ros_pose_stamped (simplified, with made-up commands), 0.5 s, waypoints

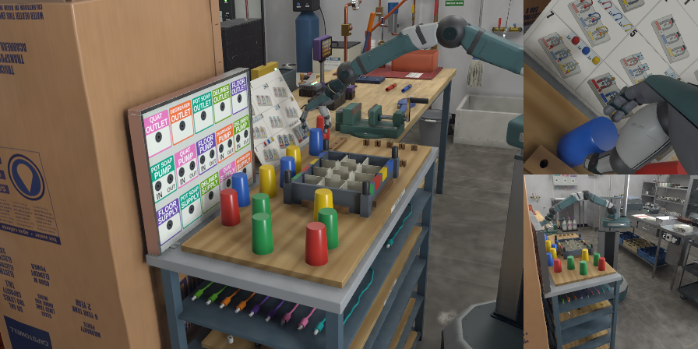R 324 -701 110, 0 0 -100, 33 -94 0, 57, tips 15 11 124, 24 83 126, 7 83 125. Base. Camera 1746 520 689, -63 -68 -37, -72 70 -5
pose: {position: {x: 0.3241, y: -0.7007, z: 0.1105}, orientation: {x: -0.986, y: -0.168, z: -0.001, w: 0.000}}
gripper: {position: 0.0566}
thumb: {thumb_x: 0.0153, thumb_y: 0.0112, thumb_z: 0.1241}
index: {index_x: 0.0241, index_y: 0.0826, index_z: 0.1258}
middle: {middle_x: 0.0069, middle_y: 0.0830, middle_z: 0.1255}
base: {forward: 0.0000, left: 0.0000, turn_left: 0.000}

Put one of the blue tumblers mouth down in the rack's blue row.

pose: {position: {x: 0.3247, y: -0.7001, z: 0.1056}, orientation: {x: -0.986, y: -0.169, z: -0.001, w: 0.000}}
gripper: {position: 0.0462}
thumb: {thumb_x: 0.0153, thumb_y: 0.0172, thumb_z: 0.1251}
index: {index_x: 0.0241, index_y: 0.0786, index_z: 0.1258}
middle: {middle_x: 0.0069, middle_y: 0.0780, middle_z: 0.1255}
